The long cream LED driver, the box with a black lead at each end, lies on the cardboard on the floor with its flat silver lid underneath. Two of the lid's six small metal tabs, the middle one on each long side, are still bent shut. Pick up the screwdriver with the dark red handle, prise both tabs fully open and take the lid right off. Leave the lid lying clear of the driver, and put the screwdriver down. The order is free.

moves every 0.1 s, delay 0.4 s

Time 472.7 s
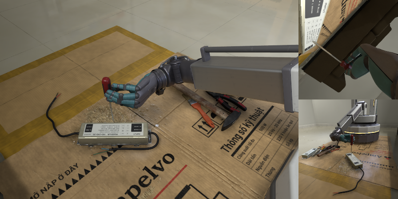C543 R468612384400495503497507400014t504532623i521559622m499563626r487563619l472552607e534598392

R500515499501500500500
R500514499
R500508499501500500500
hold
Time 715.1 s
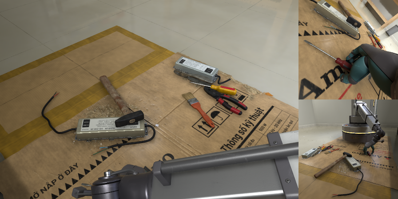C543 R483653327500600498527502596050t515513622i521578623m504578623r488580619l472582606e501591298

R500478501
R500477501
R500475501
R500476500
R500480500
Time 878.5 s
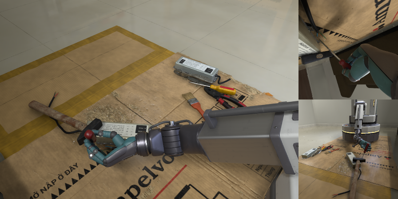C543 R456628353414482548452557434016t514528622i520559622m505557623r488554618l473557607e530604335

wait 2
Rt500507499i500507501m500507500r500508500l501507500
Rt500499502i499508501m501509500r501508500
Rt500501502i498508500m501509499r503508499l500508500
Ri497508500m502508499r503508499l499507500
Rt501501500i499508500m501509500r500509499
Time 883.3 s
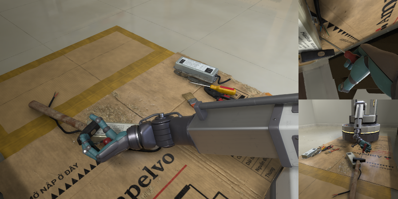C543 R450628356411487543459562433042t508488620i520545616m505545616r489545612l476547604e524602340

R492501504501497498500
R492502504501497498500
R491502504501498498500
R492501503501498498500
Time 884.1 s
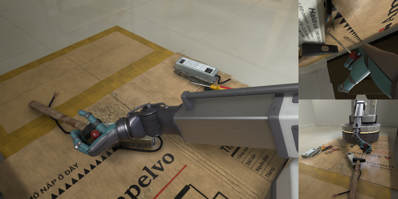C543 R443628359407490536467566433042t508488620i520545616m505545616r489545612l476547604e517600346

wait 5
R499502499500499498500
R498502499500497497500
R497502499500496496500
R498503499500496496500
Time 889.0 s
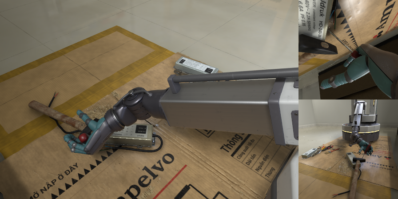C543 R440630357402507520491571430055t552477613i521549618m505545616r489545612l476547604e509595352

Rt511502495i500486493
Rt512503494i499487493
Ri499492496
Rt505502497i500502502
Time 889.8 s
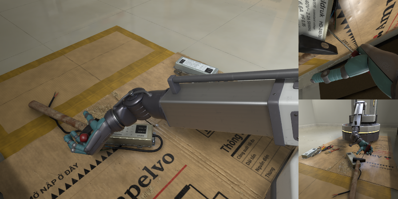C543 R440630357402507520491571430046t574479603i520536611m505545616r489545612l476547604e509594352

Rt500498500i502497499
Ri501493497m500496496r501495496l502497498
Rt500499499i500494496m500489490r502487490l503495497
Ri499498498m500486487r502486488l503493496
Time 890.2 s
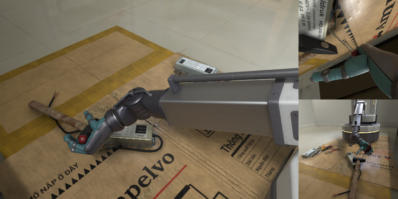C543 R440630357402507520491571430054t575479602i521552619m505545616r489545612l476547604e509594352

Rt500501500i499501499m500488488r502487488l503494496
Rt500502501i499500498m500493490r501491489l503495496
Ri499499497m500496492r501494491l503497496
Rt500501500i500495496m500498493r500497492l502497496
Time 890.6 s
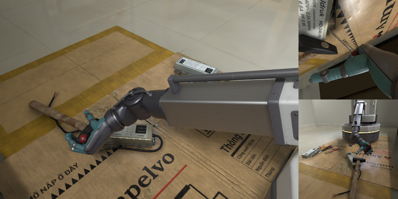C543 R440630357402507520491571430048t575478601i521545616m505535607r491534604l478542601e509594352

Rt500503500i500493495m500499494r500498493l502497496
Ri499493494m500499494r500499494l503496495
Ri499493494m500499494r500499494l503496495
Ri499494494m500500494r500500494l503497495
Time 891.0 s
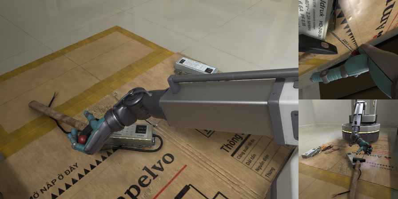C543 R440630357402507520491571430042t575480602i520545613m505528596r492525592l480537597e509594352

Ri499494494m500500494r500500494l502498495
Ri500497495m500500494r500500494l502498495
Rm500501494r500501494l502498495
Ri501502498m500501494r500501495l502498495
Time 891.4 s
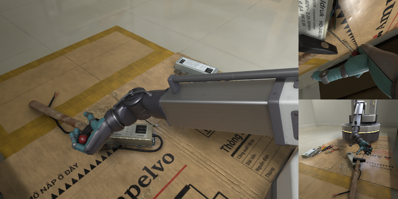C543 R440630357402507520491571430034t575483602i519536606m505527588r492523584l481533592e509595352

Ri500501497m500501494r500501495l502498494
Ri500499496m500501494r500502495l502498494
Ri499498494r500502495l502498494
Ri498497493m500501497l502499494
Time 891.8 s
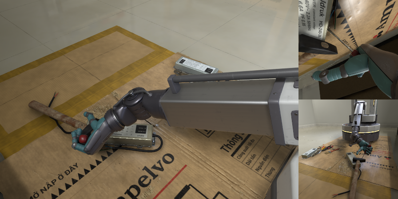C543 R440630357402507520491571430033t575483602i520533601m505527580r492524575l482531586e509595352

Ri498497493l502499495
Ri498497492l502500495
Ri500498493r499500500l501500495
Ri502499494l501500495
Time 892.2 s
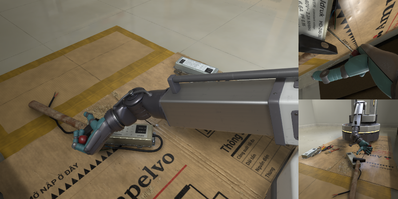C543 R440630357402507520491571430033t575482602i519532595m505528574r492526569l483528580e509595352

Ri503500495l501500494
Ri504501496r500500501l501500494
Ri501501496l502500494
Ri499501495l502500494
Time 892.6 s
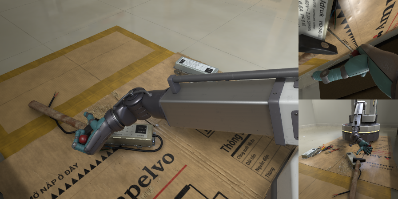C543 R440630357402507520491571430032t575483602i518529586m505529574r492526567l482528575e509595352

Ri498501495l502501494
Ri499501495
Ri500501495
R500499498r499500503l502501495
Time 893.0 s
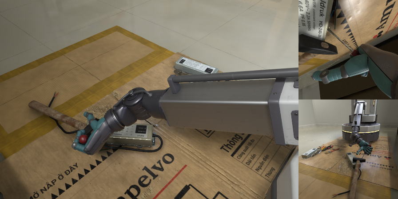C543 R440630357402507520491571430032t575483602i520530580m505529574r492526568l482528569e509595352

R500496497r498500504l502501494
R500492496l502501494
R500489495r499500500l501501495
R500493496
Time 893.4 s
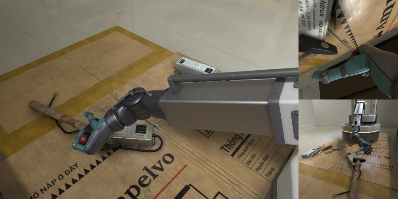C543 R440630357402507520491571430033t575483602i519531574m505529574r492526567l481529566e509594352

Rr501500498l501500499
Rl502500501
Rl502500503
Rl502500504
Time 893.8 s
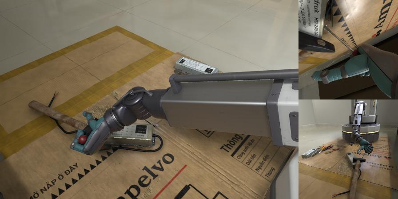C543 R440627355402507520491571430033t575482602i520531574m505529574r491526570l482529562e510591350

Rl502500504
hold
R500499500l501501502
Rl501502500
Rl501502499
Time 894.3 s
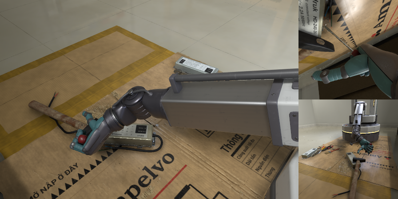C543 R440627355402507520491571430033t575482602i520531574m505529574r492526571l482528565e510591350

R500499501l501503497
Rl501502497
Rl501501497
Ri499500500l501499497
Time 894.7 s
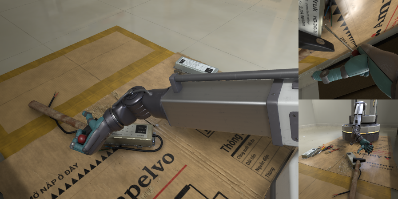C543 R440627355402507520491571430033t575483602i520531574m505529574r492526571l482529566e510591350

Ri499501500l502498498
Rl502497498
Rl503497499
Rt485501509l502498501
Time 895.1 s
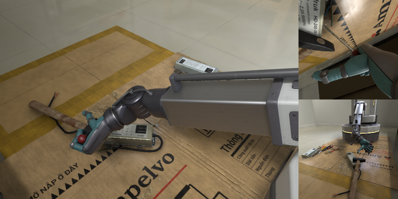C543 R439627355402507520491571430033t575483602i520531574m505529574r492526570l482530564e510590350

Rt471503515i500499500l502500502
Rt469512516l501503503
Rt469516512l500506503
Rt470523510
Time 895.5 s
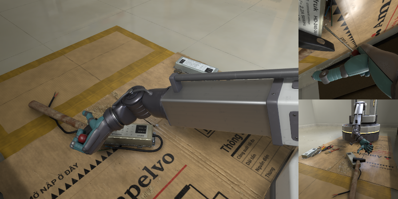C543 R439627355402507520491571430033t575483603i519532574m505529574r492526569l483527563e510590350

Rt473535507l500506502
Rt481531503i501500500l501502500
Rl502499498
Rt497513498i501501499l503495497
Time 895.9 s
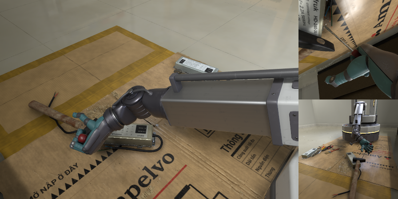C543 R439627355402507520491571430021t537495621i519531574m505529574r492526570l482530565e510590350

Rt499511498l502495498
Rt499511497i500500499l502495497
Rt500511497i500499500l502497497
Rl502500497
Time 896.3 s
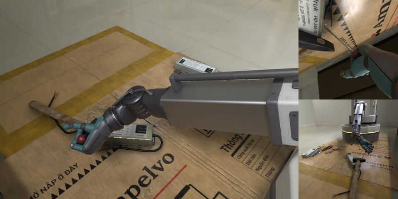C543 R439627355402507520491571430000t515525626i519532574m505530574r492526570l481531566e510590350

Rt500488499l501503499
Rt500495499l500506502
Rt502513496
Rt505532489i499500500l499505502
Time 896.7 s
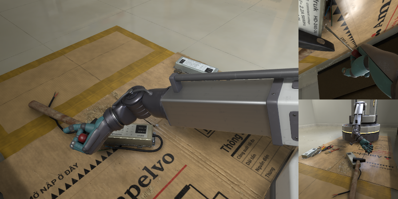C543 R439627355402507520491571430000t515534624i520532573m505530574r492526569l483525563e510590350

Rt507539480l499503502
Rt507533480i498499500l499500502
Rt506528480i498495500l500497500
Rt506523481i497494498l500494498
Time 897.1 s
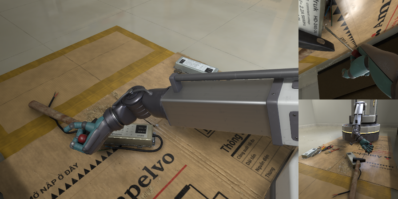C543 R439627355402507520491571430000t515537622i520532574m505529574r492526570l482530564e510590350

Rt506522480i499495500l500494498
Rt506521480i499495501l502496497
Rt505520480l503499496
Rt504519480i499496502l505503496
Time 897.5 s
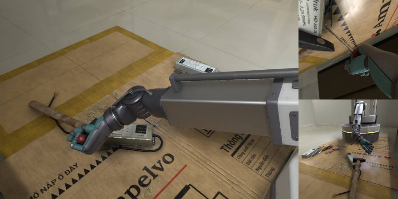C543 R439627355402507520491571430000t519558610i520536572m505529574r492526569l480530567e510590350

Rt504519480l504506500
Rl503507502
Rl501506502
Ri497495499l498504503
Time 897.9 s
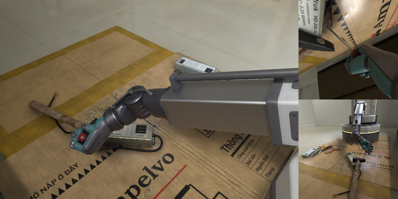C543 R439627355402507520491571430000t522562602i520536571m505529574r492526569l482526563e510590350

Ri496494498l498501503
Ri495494498l500498503
Rl501495499
R501499502497499499500i495494498l501495499
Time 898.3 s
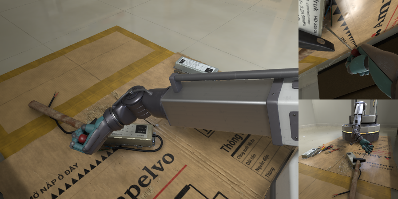C543 R439627355402507520491571430000t523564599i521535570m505529574r492527571l483532564e510590350

R501497505494498499500i498495500l502498498
R501496507492498500500i499496502l502500498
R502496508491499500500i500496502l502501497
R502497508491499499500l501502496
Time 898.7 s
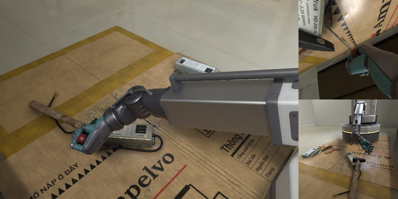C543 R440627355402507520491571430000t523564599i519535570m505529574r492526569l481529566e510590351

R501497508491498499500l500502496
R501498508491498500500l499501498
R501498508491498500500l499500500
R501498508492498500500l500499501
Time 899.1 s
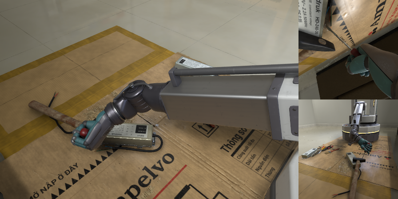C543 R440626358402510517493562422000t524564599i520535570m505529574r492526569l482528564e510590357

R501498509492498500500l501498502
R501498509491498499500l502498503
R500499508491498499500i498495501
R500499507493499500500i498496502l502499501
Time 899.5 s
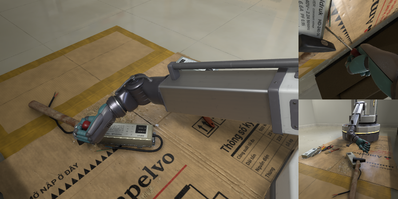C543 R441625361402512512496552415000t524564599i520535570m505529574r492526569l480529563e509591364

R501500506494499500500i499496502l502501499
Rl502502498
hold
Rl500503498
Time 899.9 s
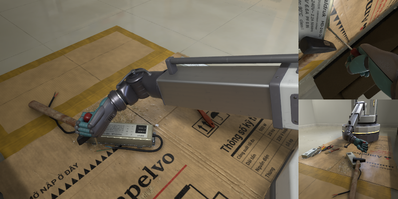C543 R441624364401514508499541409000t524564599i520535570m505529574r492526569l482527566e508592370

Rl499503498
Rl498502499
R500499500i497495500
Ri496494498l499498501
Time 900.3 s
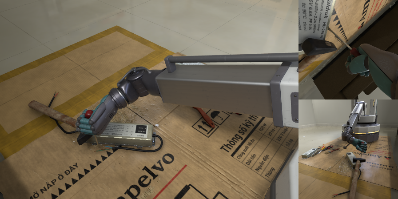C543 R441624365401515507499537407000t524564599i521535570m505529574r492526569l482528564e508593372

Ri495494498l501496501
Ri494494498l502496499
Rl504496498
R501496500i497494498l505499498
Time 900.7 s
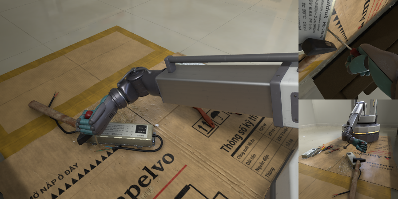C543 R441624365401515507499538407000t524564599i520535570m505529574r492526569l480531564e508593372

R503492499i501494500l505502499
R504489498i503496502l503505500
R504489498i503496503l501506502
R502492499l498505502
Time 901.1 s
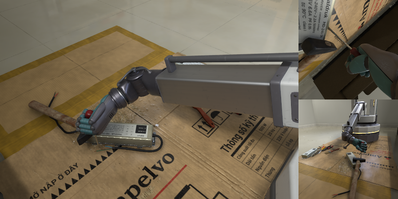C543 R441624365401515507499538407000t526566597i516535570m505529574r492526569l482526564e508593372

Ri502496503l497504502
Rl498503503
Rl499499503
Rl500496501
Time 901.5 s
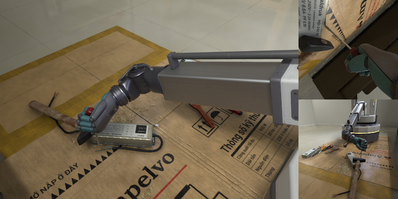C543 R443620364401515507499538407000t527567597i517535571m505529574r492527570l483530564e510589371

Rl502496499
Rl503498497
hold
hold
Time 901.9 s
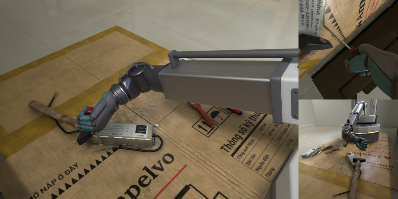C543 R443620364401515507499538407000t528567597i517535571m505529574r492526569l480532567e510589371

R500503499499500499500
R499506499498500499500
R499508498497500499500
R499508498498500499500
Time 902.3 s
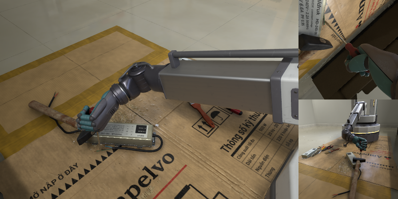C543 R443620364401515507499538407000t528567597i517535571m505529574r492526569l482529565e510589371

R499508498498500498500
R499507499498500498500
R499504499
hold
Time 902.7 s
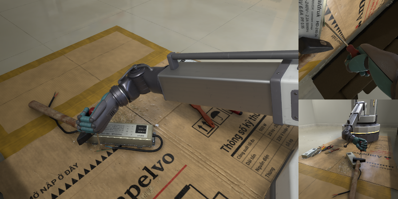C543 R442622364402516506500535406000t528567597i517535571m505529574r492526569l482529564e509591371

hold
hold
Rt507512488
Rt508513485
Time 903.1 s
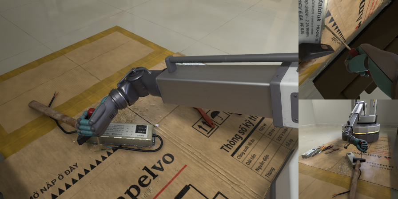C543 R442624363402518506500533406000t528567597i517535571m505529574r492526569l482529564e508593371

Rt507512485
Rt503509488
Rt502506491
hold
Rt501503496
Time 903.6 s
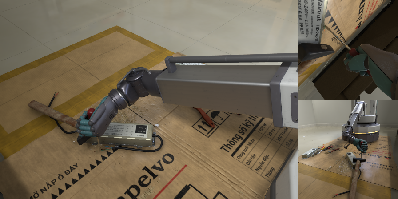C543 R442624363402518506500533406000t536573592i519533573m505529574r492526569l482529564e508593371

hold
hold
hold
hold
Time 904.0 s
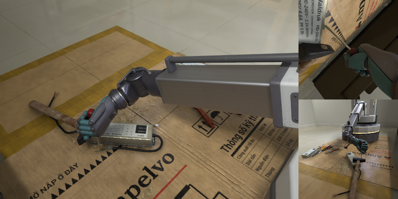C543 R442624363402518506500533406000t540579583i519532574m505529574r492526569l482529564e508593371

hold
hold
hold
Rt498501500
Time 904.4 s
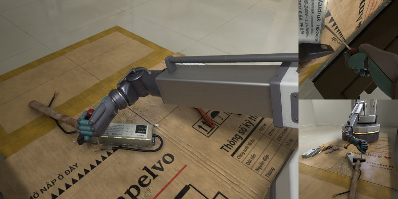C543 R442624363402518506500533406000t541579582i519532574m505529574r492526569l482529564e508593371

Rt500501499
hold
hold
hold
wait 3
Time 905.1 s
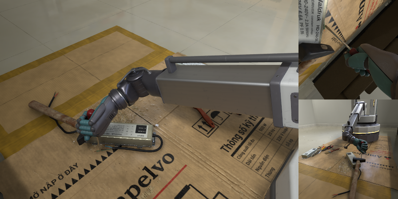C543 R442624363402518506500533406000t541580582i519532574m505529574r492526569l482529564e508593371

hold
Rt499501499
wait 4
R500497500
R500493500
R500491500
R500491500
R500494500
hold
hold
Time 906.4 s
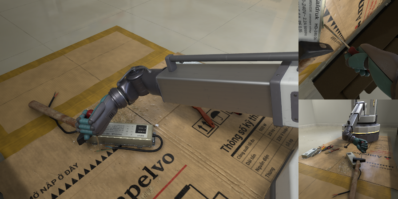C543 R442622363402518506500533406000t541580582i519532574m505529574r492526569l482529564e508591371

hold
hold
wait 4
R500503500
R500507500
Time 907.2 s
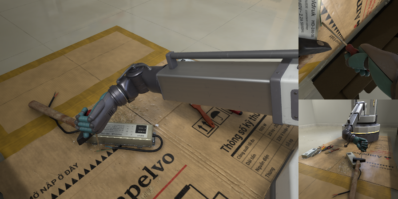C543 R442621363402518506500533406000t541580582i519532574m505529574r492526569l482529564e509589371

R500509500
R500508501
R500505501
hold
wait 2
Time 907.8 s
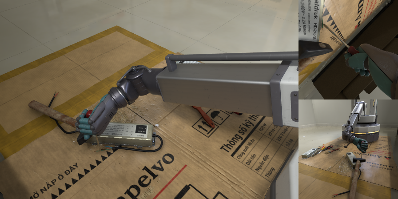C543 R442624363402518506500533406000t541580582i519532574m505529574r492526569l482529564e508592371

Rt506488515
Rt514478521
hold
Rt511486510
Rt508494503
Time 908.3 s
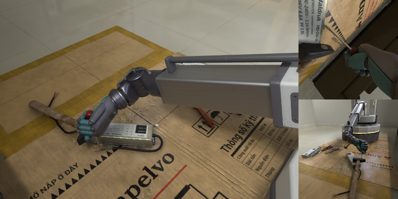C543 R442624363402518506500533406000t541580582i519532574m505529574r492526569l482529564e508593371

Rt508498500
Rt508500498
Rt508501497
Rt508501496
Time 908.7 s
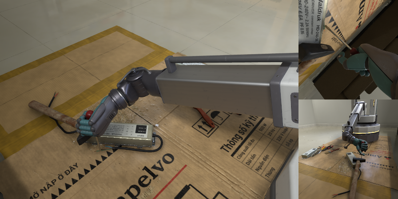C543 R442624363402518506500533406000t555558602i519531574m505529574r492526569l482529564e508593371

Rt507501495
Rt507502495
Rt506502494
Rt506503494
